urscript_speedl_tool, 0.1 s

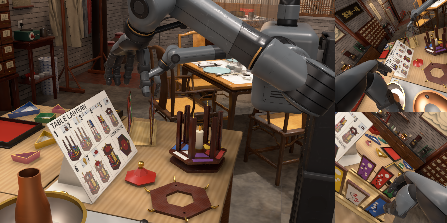R -67 523 1739, 0 100 0, -100 0 1, 28, tips 17 24 124, 26 69 125, 6 69 125, -13 40 67. L -75 238 854, 0 100 -1, 55 -1 -84, 96, tips 17 13 122, 29 -105 124, 6 -107 124, -18 -107 121. Base. Camera 712, 1 33 94, 100 -3 0

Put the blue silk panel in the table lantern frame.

speedl(in_tool([-0.005, -0.004, 0.047, -0.01, 0.01, 0.04]), a=5) # right
rq_move(181) # right
set_thumb([0.000, 0.000, 0.000]) # right
set_index([0.000, 0.000, 0.000]) # right
set_middle([0.000, 0.000, 0.000]) # right
set_ring([0.000, 0.000, 0.000]) # right
speedl(in_tool([0.000, 0.000, 0.000, 0.00, 0.00, 0.00]), a=5) # left
rq_move(0) # left
set_thumb([0.000, 0.000, 0.000]) # left
set_index([0.000, 0.000, 0.000]) # left
set_middle([0.000, 0.000, 0.000]) # left
set_ring([0.000, 0.000, 0.000]) # left
set_base([0.000, 0.000, 0.00])
